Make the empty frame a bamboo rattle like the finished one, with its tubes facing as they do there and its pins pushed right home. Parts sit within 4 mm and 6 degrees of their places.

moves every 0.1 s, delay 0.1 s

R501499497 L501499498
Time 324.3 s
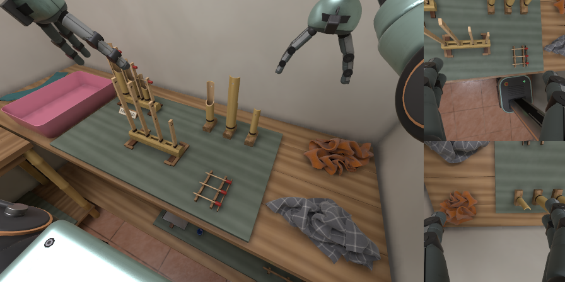C546 R560555360500600500408500540126t500425646i512574647m488574647e557521283 L442542347533590528583486446126t500575645i512426647m488426647e375523276 E524546

R501498497e500500501 L501498498
R501496497e500495500 L500494498e500495501
R500490497e500491500 L500490498e500491501
R500485497e500488501 L501485498e500486500
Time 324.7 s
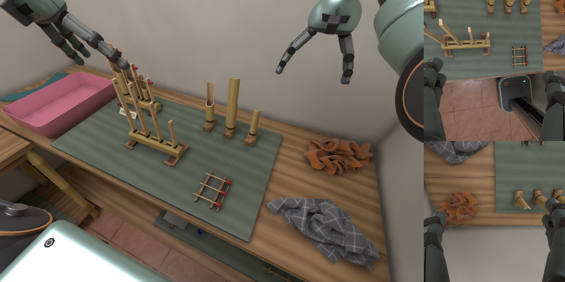C546 R560555359500600500408500540126t500425646i512574647m488574647e557521283 L442542346533590528583486446126t500575645i512426647m488426647e375523276 E524546

R501481497e500483501 L501481498e500481501
R501478497e501484502 L501477498e501476499
R501474498e502487504 L500473499e503470496
R501473497e502487504 L500472499e503468495
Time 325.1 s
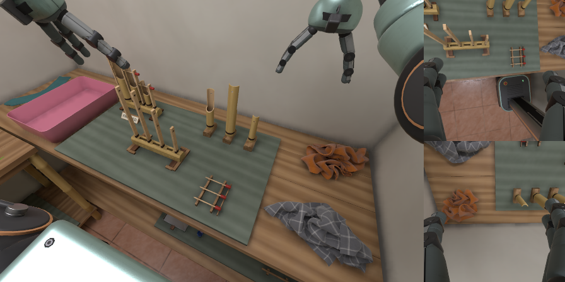C546 R560554360500600500408500540126t500425646i512574647m488574647e558522284 L442541347533590528583486446126t500575645i512426647m488426647e376521275 E524546

R501474497e501482502 L501473498e502471497
R500474497e500478500 L501474498e502473498
R500476497e500478500 L500476498e500477501
R500476498e500478500 L500475498e501476500
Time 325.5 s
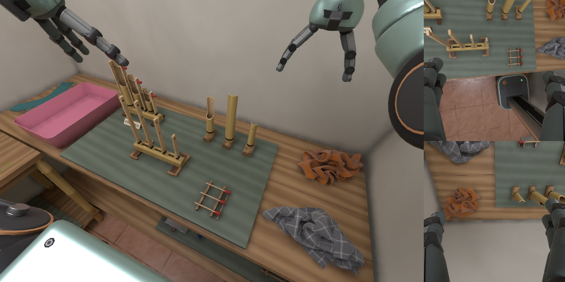C546 R560553359500600500409500540126t500425646i512574647m488574647e558523285 L442540347533590528583486446126t500575645i512426647m488426647e376520274 E524546

R500476498e500477500 L501475498e501475500
R501476497e500477500 L501475498e501475500
R501476497e500478500 L501476498e500477501
R501476497e500478500 L500476498e500477501
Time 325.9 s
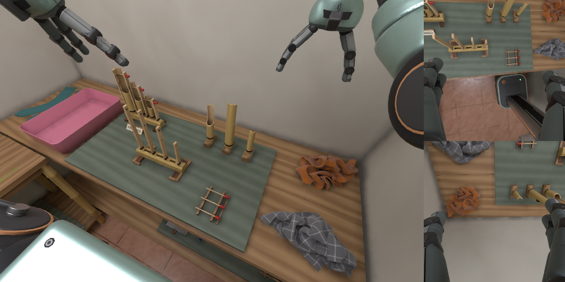C546 R560553359500600500408500540126t500425646i512574647m488574647e558523284 L442540346533590528583486446126t500575645i512426647m488426647e376520274 E524546

R501476497e500478500 L500476499e500477501
R500476498e500478500 L500476499e500477501
R500477498e500479500 L501477498e500477501
R501476497e500478500 L501475497e501475499
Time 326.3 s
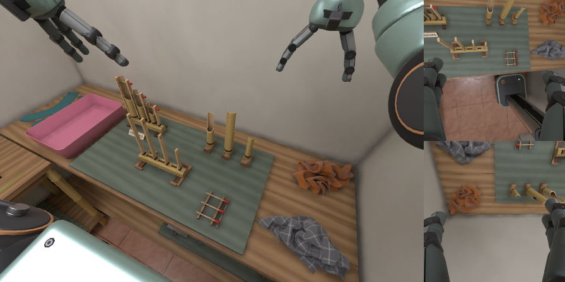C546 R560553360500600500409500540126t500425646i512574647m488574647e558523285 L442540347533590528583486446126t500575645i512426647m488426647e376520274 E524546

R501476497e500478500 L501475498e501476500
R501476497e500478500 L501475498e501477501
R501476497e500478500 L501476498e500477501
R500477497e500478500 L500476498e500477501
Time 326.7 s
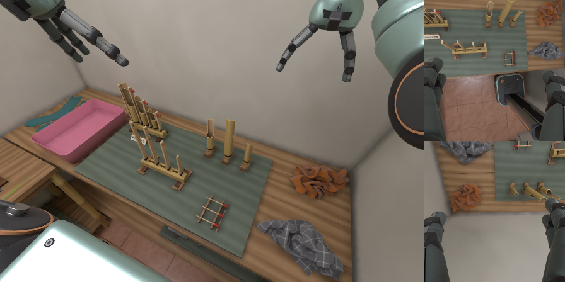C546 R560553360500600500408500540126t500425646i512574647m488574647e558523285 L442540347533590528583486446126t500575645i512426647m488426647e376520274 E524546

R500475497e500477500 L500475498e501475500
R501476497e500478500 L501476498e501477500
R501477497e500477500 L501478498e500479502
R501481497e499474498 L501481498e498486506
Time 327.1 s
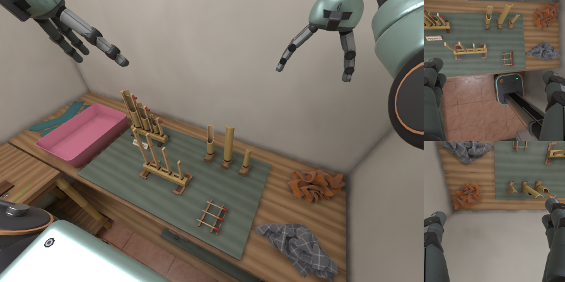C546 R560553360500600500409500540126t500425646i512574647m488574647e558523284 L442540347533590528583486446126t500575645i512426647m488426647e376520275 E524546

R501485497e498472497 L500484498e497490507
R500490497e499482498 L500489498e499493504
R500494497e500494500 L500494498e500494500
Re500501501 Le501496499
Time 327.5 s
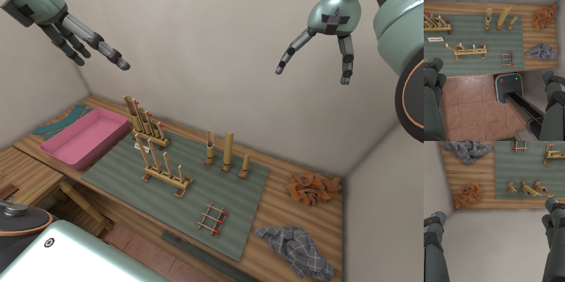C546 R560555360500600500408500540126t500425646i512574647m488574647e557521283 L442542347533590528583486446126t500575645i512426647m488426647e375524277 E524546

hold
hold
R501499496
hold
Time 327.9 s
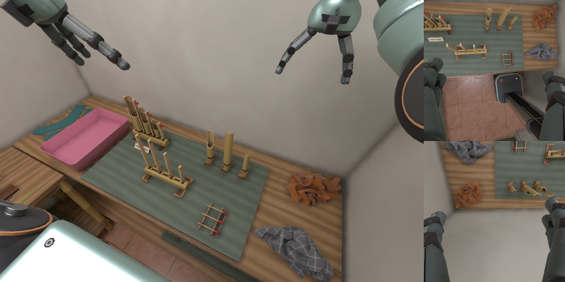C546 R560555360500600500408500540126t500425646i512574647m488574647e557521283 L442542347533590528583486446126t500575645i512426647m488426647e375523276 E524546

E491501
E469503
E437505
E402508
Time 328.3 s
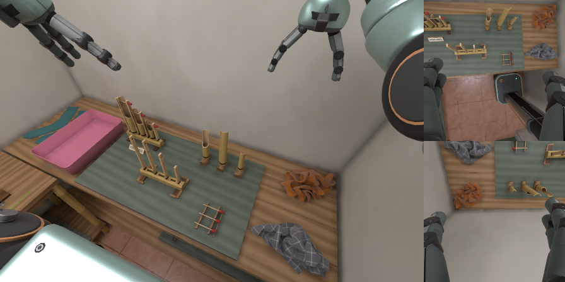C547 R546555365500600500405500531126t500425646i512574647m488574647e552521289 L431542340530590531588486455126t500575645i512426647m488426647e371523264 E518547

E375510
E359512
E355512
E365512
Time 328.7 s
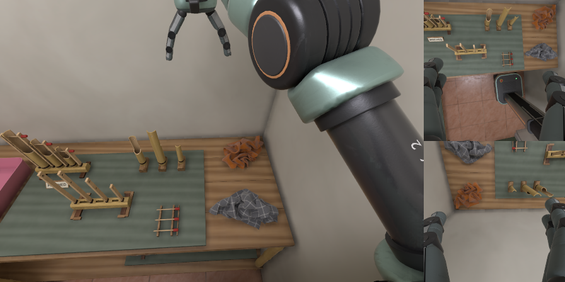C549 R468554370500600500403500476126t500425646i512574647m488574647e513520308 L383541288509590542599486508126t500575645i512426647m488426647e373522192 E486550

E389510
E421507
hold
hold
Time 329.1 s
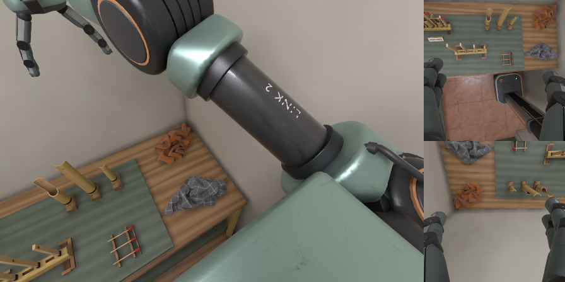C551 R417553348500600500420500440126t500425646i512574647m488574647e482519308 L370540239492590543588486545126t500575645i512426647m488426647e398522146 E464552

hold
hold
hold
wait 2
B500501503
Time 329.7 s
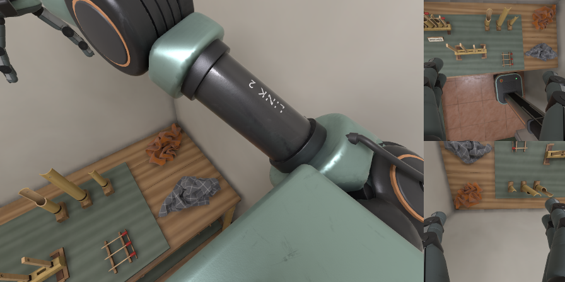C551 R414553346500600500421500439126t500425646i512574647m488574647e480519308 L370540236491590543587486547126t500575645i512426647m488426647e400522144 E462552

B499505513
L502499499 B497510529
B495515544
B493519556
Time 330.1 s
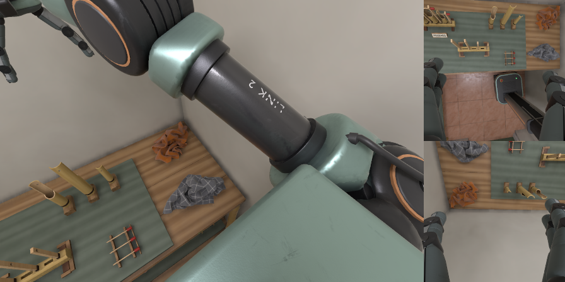C552 R414553345500600499421499439126t500425646i512574647m488574647e479519305 L370540236491590542587487547126t500575645i512426647m488426647e399522142 E462552

B492523565
B491525571
B491525574
B491524571
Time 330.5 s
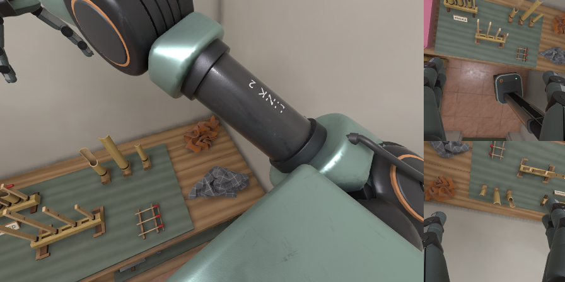C551 R414553345500600500421500439126t500425646i512574647m488574647e481519307 L370540236491590543587486547126t500575645i512426647m488426647e401522144 E462552

B493521562
B494517551
B496512538
B497507523
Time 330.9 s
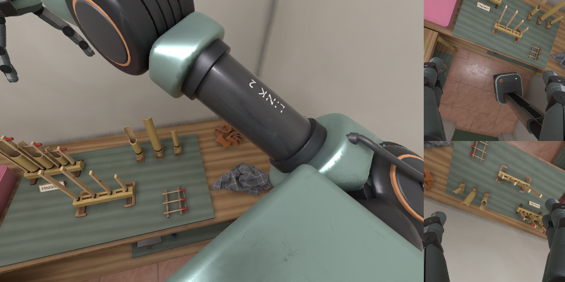C551 R415553346500600500421501439126t500425646i512574647m488574647e481519309 L371540237491590543587486547126t500575645i512426647m488426647e401521145 E462552

B500503511
B503503513
B506506526
B509510543
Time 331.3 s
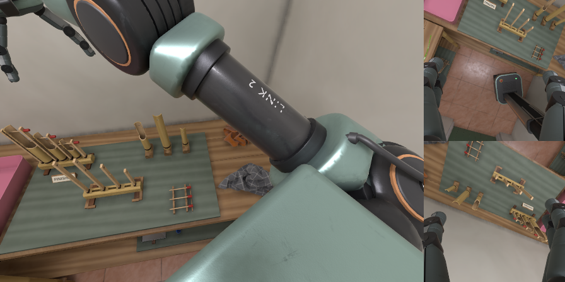C552 R414553346500600500421500439126t500425646i512574647m488574647e479519307 L370540237491590542587487547126t500575645i512426647m488426647e399521143 E462552

B511514556
B513517565
B514518571
B515518572
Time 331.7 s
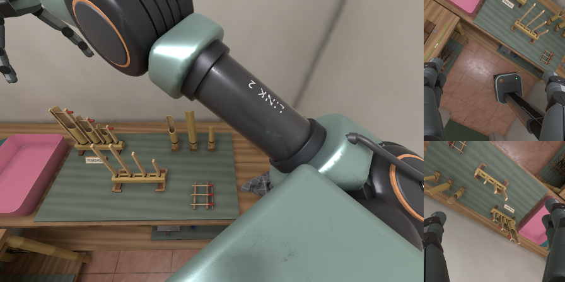C551 R414553345500600500421500439126t500425646i512574647m488574647e481519308 L370540236491590543587486547126t500575645i512426647m488426647e401522144 E462552

B514517569
B512515562
B510512551
B507509538
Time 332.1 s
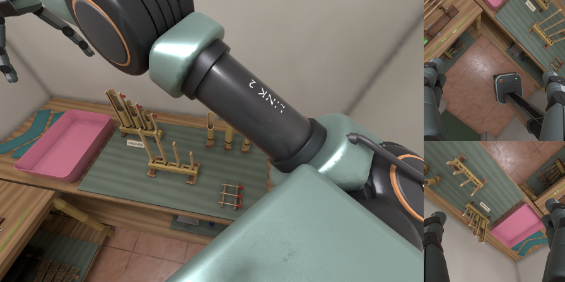C551 R415553346500600500421500439126t500425646i512574647m488574647e481519308 L371540236491590543587486547126t500575645i512426647m488426647e401522144 E462552

B504505521
hold
hold
hold
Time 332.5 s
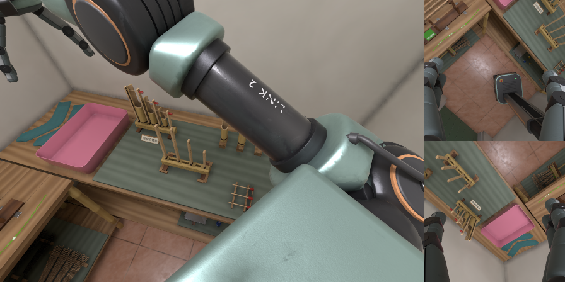C551 R415553346500600500421500439126t500425646i512574647m488574647e481519308 L371540237491590543587486547126t500575645i512426647m488426647e401521144 E462552

hold
hold
hold
hold
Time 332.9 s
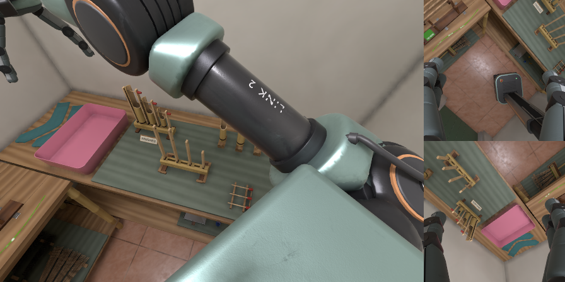C551 R414553346500600500421500439126t500425646i512574647m488574647e480519307 L370540236491590542587486547126t500575645i512426647m488426647e400522144 E462552

hold
hold
hold
R502505511499505504500t500507500i500493500m500493500
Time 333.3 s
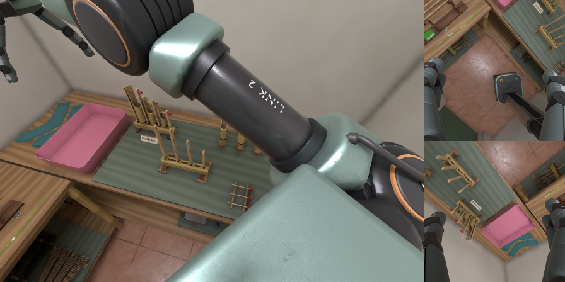C551 R415553346500600500421500439126t500425646i512574647m488574647e480519308 L370540236491590543587486547126t500575645i512426647m488426647e400522144 E462552

R498511521498510507500t500512500i500488500m500488500e501521516
R500517527497514508500t500511500i500489500m500489500e501527523
R504519530496516507500t500509499i500490499m500490499e504525521
R509521531495517506500t500507500i500489500m500489500
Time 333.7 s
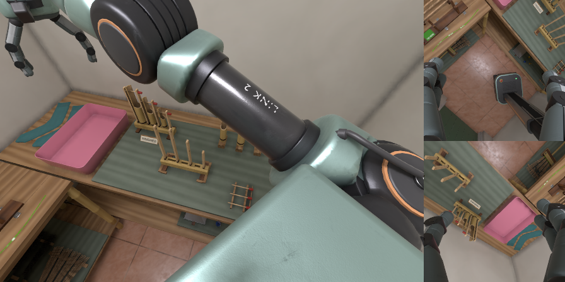C551 R414559356490599497411490455106t500438646i512561647m488561647e482529316 L370540236491590542587486547126t500575645i512426647m488426647e401521144 E462552

R512521532494518506500t500506500i500489500m500489500
R516525533493520506500t500506500i500488500m500488500
R520528535493522505500t500507500i500489500m500489500
R524534538493523504500t500507500i500489500m500489500
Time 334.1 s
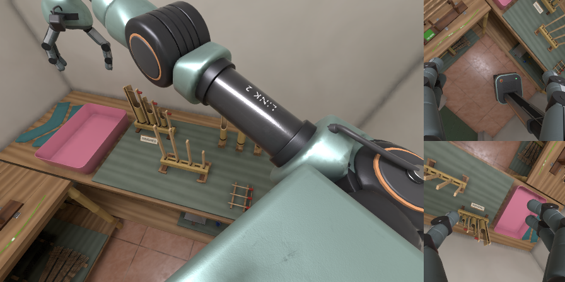C551 R418570371480598491404479483085t500445646i512547647m488547647e486538325 L370540236491590543587486547126t500575645i512426647m488426647e400522144 E462552

R527535539493524504500t500508500i500488500m500488500
R532537538492525503500t500508500i500488500m500488500
R537540537492527502500t500509500i500488500m500488500
R541540535493527501500t500509500i500488500m500488500
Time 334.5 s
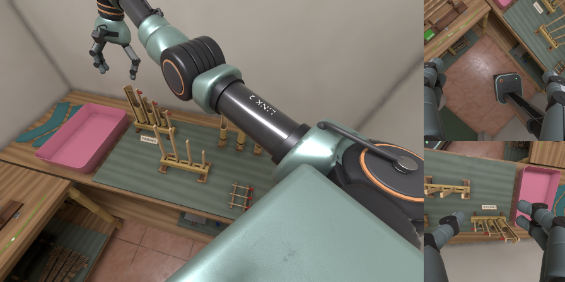C551 R430586387473596489406476522062t500455646i512534647m488534647e494554334 L370540236491590542587486547126t500575645i512426647m488426647e400522144 E462552

R545541533493527500500t500509500i500488500m500488500
R551543531493528499500t500512500i500494500m500494500
R553542528494527499500t500512500i500494500m500494500
R557543526494528498500t500512500
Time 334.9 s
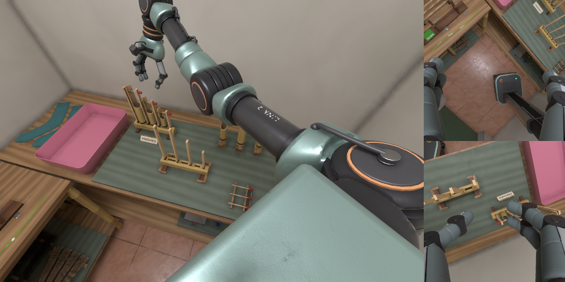C551 R450604401470595491422481559039t500468646i512524647m488524647e507571340 L370540236491590543587486547126t500575645i512426647m488426647e400522144 E462552

R559539522495527497500t500503499i500496499m500496499
R561537518496526496500t500510497i500491497m500491497
R561535514496526495500t500503499i500498499m500498499
R561532510497525495500t500510498i500494499m500494499
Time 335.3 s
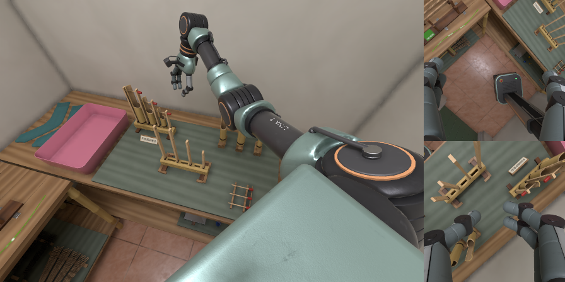C551 R475621410472596496450489586023t500477644i512517645m488517645e523585341 L370540236491590543587486547126t500575645i512426647m488426647e400522144 E462552

R560528507498523495500t500500501i500504501m500504501
R558524503498522494500t500502500i500500501m500500501
R556521501499521494500t500498501i500505501m500505501
R554518498500519494500t500499501
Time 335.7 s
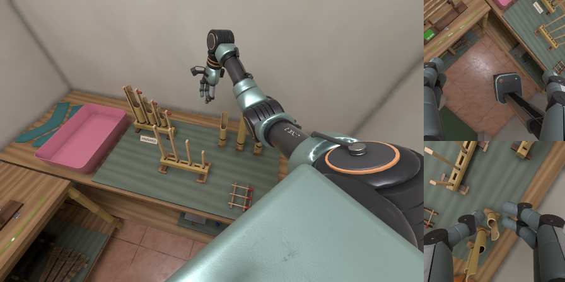C551 R499632412480598502481494598022t500479644i512518646m488518646e540595339 L370540236491590542587486547126t500575645i512426647m488426647e399522144 E462552

R551514497500517494500
R547511495500516494500
R542508493501515494500
R539507492501514494500
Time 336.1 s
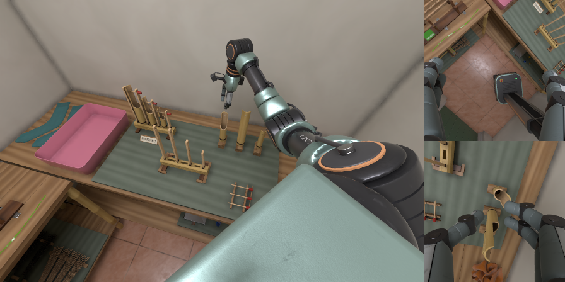C551 R519637411489599506504494600026t500478645i512521646m488521646e555599336 L370540236491590542587486547126t500575645i512426647m488426647e399522144 E462552

R535505492501512494500
R530503492501510495500
R527502492501509496500
R524501492501508496500
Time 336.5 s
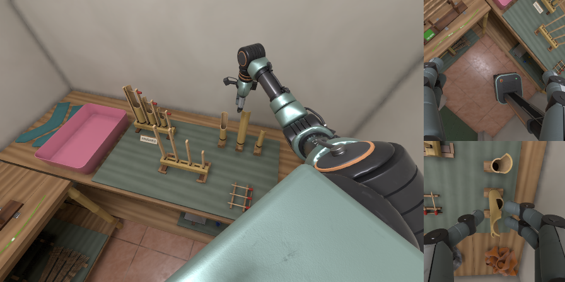C551 R532639408498600509519491598026t500478645i512521646m488521646e566600332 L370540236491590542587486547126t500575645i512426647m488426647e399522144 E462552

R520500493501507496500
R512500495
hold
R501499499500500500500
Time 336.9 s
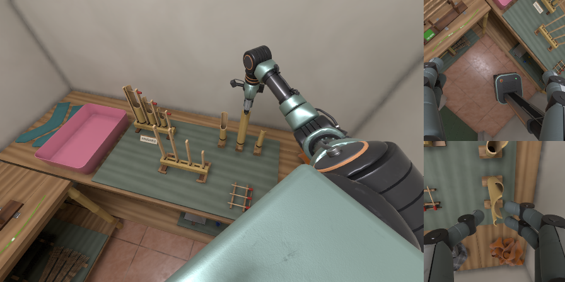C551 R538640406502599510525490596026t500478645i512521646m488521646e571599331 L370540236491590542587486547126t500575645i512426647m488426647e399522144 E462552

hold
hold
R500501500497501501500
R500505501494501501500
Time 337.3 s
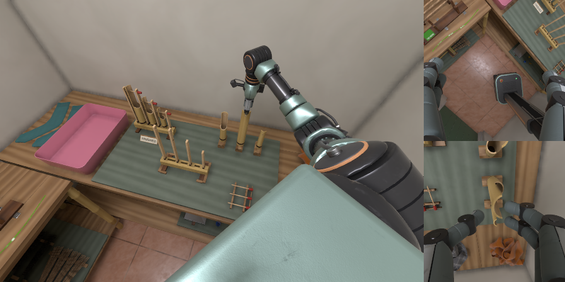C551 R538640406502600509526491596026t500478645i512521646m488521646e570599331 L370540236491590542587486547126t500575645i512426647m488426647e399522144 E462552

R500511502493501501500
R499515501494500501500
R500515500497500501500
R501512499
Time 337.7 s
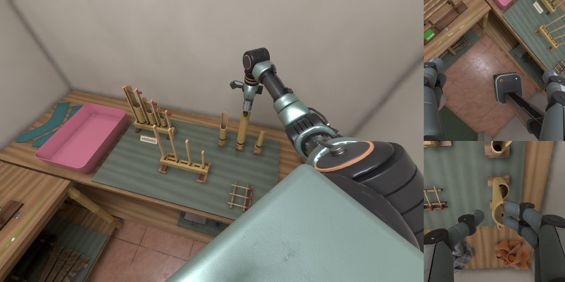C551 R537646407500600500526500596026t500478645i512521646m488521646e565600333 L370540236491590542587486547126t500575645i512426647m488426647e400522144 E462552

R502507499
R501502499500500500500
hold
hold
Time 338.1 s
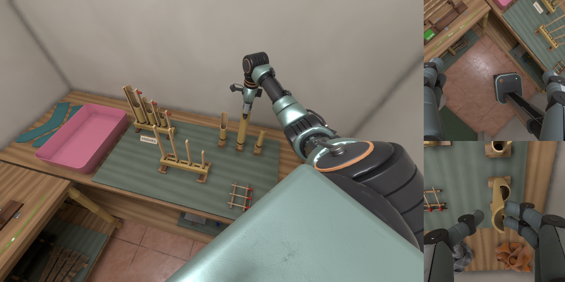C551 R537648407500600500527500596026t500478645i512521646m488521646e564600333 L370540236491590543587486547126t500575645i512426647m488426647e399522144 E462552

hold
hold
R501498499
R502498498
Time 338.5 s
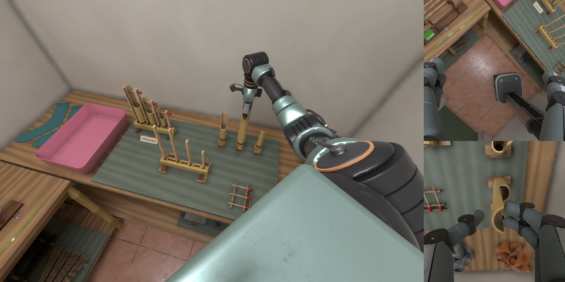C551 R538648407500600500527500596026t500478645i512521646m488521646e564600333 L370540236491590542587486547126t500575645i512426647m488426647e399522144 E462552

hold
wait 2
Rt500504500i500496500m500496500
Rt500505500
Rt500505500i500496500m500496500
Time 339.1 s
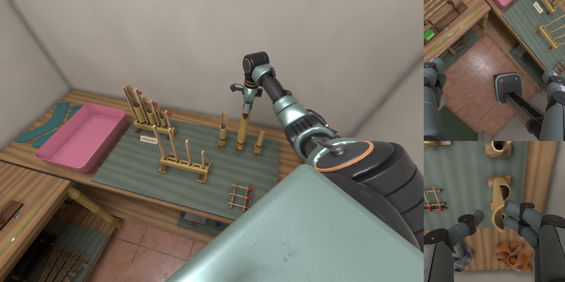C551 R538647407500600500527500596023t500480645i512520646m488520646e565600333 L370540236491590542587486547126t500575645i512426647m488426647e399522144 E462552

Rt500505500i500495500m500495500
Rt500505500
Rt500505500i500496500m500495500
Rt500505500i500495500m500495500
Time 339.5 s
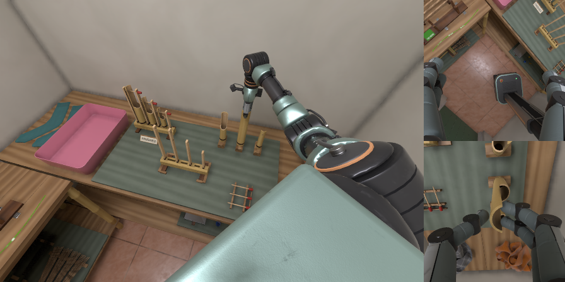C551 R538647407500600500527500596012t500486645i512515646m488515646e565600333 L370540236491590542587486547126t500575645i512426647m488426647e399522144 E462552

Rt500499500i500495500m500500501
Rt500506497i500496498m500495498
Rt500514493i500491495m500490495
R500498499t500520490i500488494m500485493
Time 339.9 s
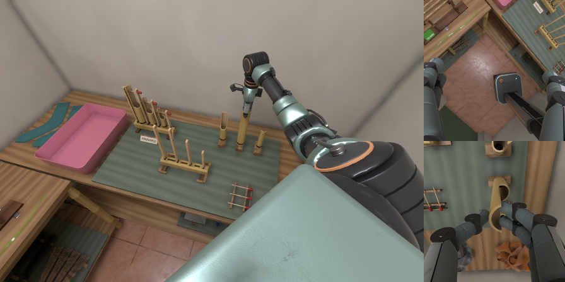C551 R538647407500600500527500596009t500487645i512512646m488513647e565600333 L370540236491590542587486547126t500575645i512426647m488426647e399522144 E462552

R500493499m500487494
R501486499t500517492
R501481499500499500500i500488495
R501479498500497500500
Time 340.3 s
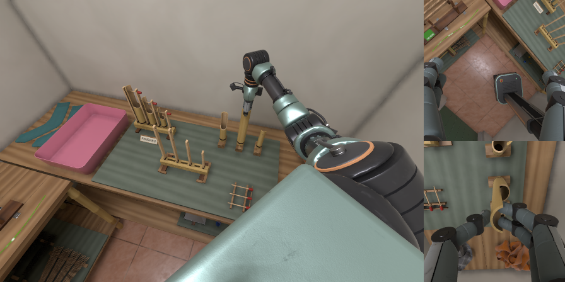C551 R538644407500600500526500596006t500489644i512512646m488512646e565599333 L370540236491590542587486547126t500575645i512426647m488426647e399522144 E462552

R502485499500490500500
R503494499500482500500
R504499498500475500500
R506500498500468500500
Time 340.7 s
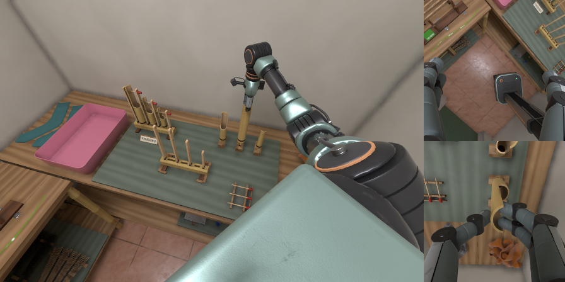C551 R538640407500600500508500600005t500489644i512512646m488512646e567598334 L370540236491590542587486547126t500575645i512426647m488426647e399522144 E462552

R507499499501462500500
R506499499501458499500
R506499499501456499500
R505499499501456499500
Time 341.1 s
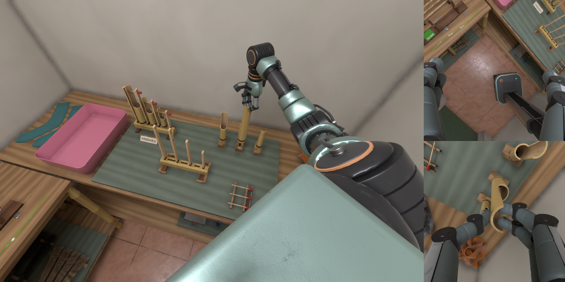C551 R541640407501600501453499588005t500489644i512512646m488512646e569597333 L370540236491590542587486547126t500575645i512426647m488426647e399522144 E462552

R504499500501456499500
R504499501501456498500
R503499501502456498500
R502499501502456498500
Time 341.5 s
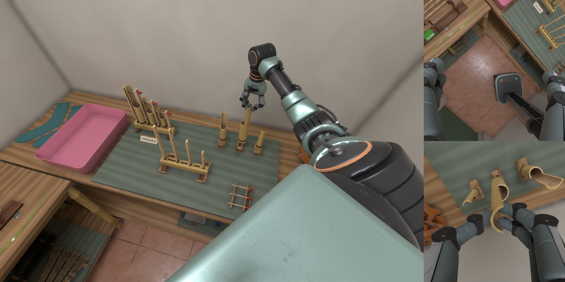C551 R542640407502600504409500542005t500489644i512512646m488512646e571597332 L370540236491590542587486547126t500575645i512426647m488426647e399522144 E462552

R501499501501456497500
R500499501501455497500
R498499501501456497500
R497499501501457496500
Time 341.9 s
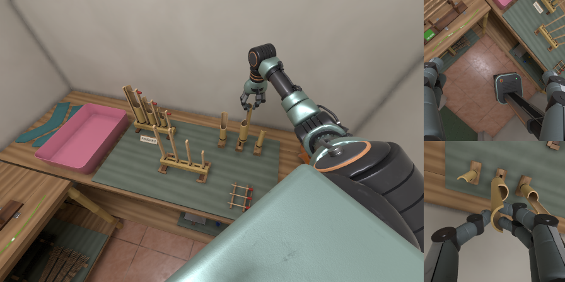C551 R542640408502600507402503480005t500489644i512512646m488512646e571598332 L370540236491590542587486547126t500575645i512426647m488426647e399522144 E462552

R496499500502456496500
R495499499502457496500
R495499498501460496500
R495499498501464496500
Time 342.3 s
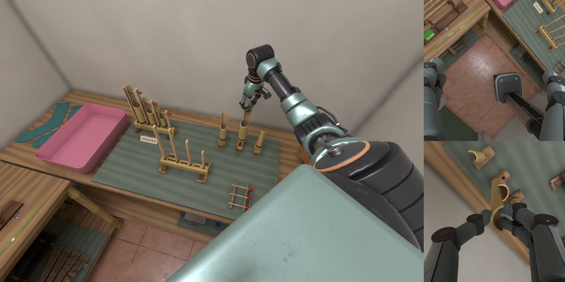C551 R540640409503599511433510426005t500489644i512512646m488512646e571599331 L370540236491590542587486547126t500575645i512426647m488426647e399522144 E462552

R496500497501470496500
R497500498501478497500
R498499498500485498500
R500499498500490499500
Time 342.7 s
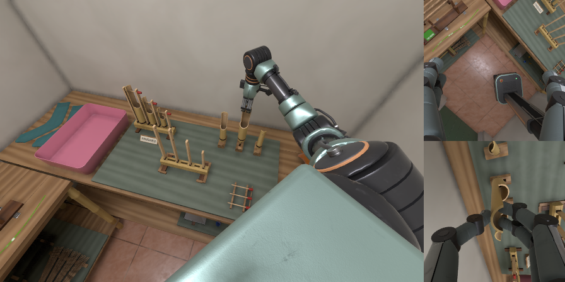C551 R538640408503599513468513406005t500489644i512512646m488512646e570600331 L370540236491590542587486547126t500575645i512426647m488426647e399522144 E462552

hold
R501499499500499500500
hold
hold
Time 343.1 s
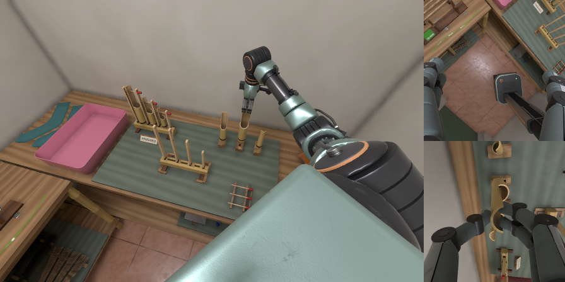C551 R538640408503599513474513404005t500489644i512512646m488512646e570600331 L370540236491590542587486547126t500575645i512426647m488426647e399522144 E462552

R499500498500498500500
R499502496500496499500
R499504496500496499500
R499505496500498500500
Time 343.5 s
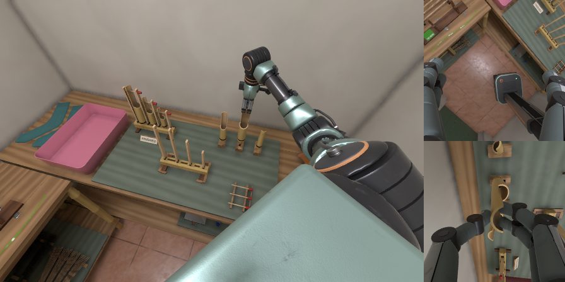C551 R538641407504599513477513404005t500489644i512512646m488512646e570601330 L370540236491590542587486547126t500575645i512426647m488426647e399522144 E462552

R499504494
R499502494
R502501501497500501500
R504501509493500502500
